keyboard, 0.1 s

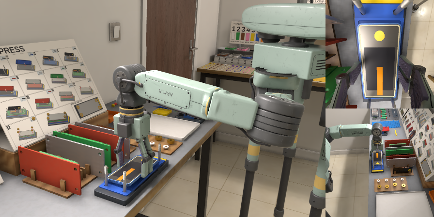R -68 415 762, 3 100 -4, 89 -5 -46, 74. Base. Camera 1306, 1 31 95, 100 -3 0

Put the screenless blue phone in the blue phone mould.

> a1 r1 w1 x12
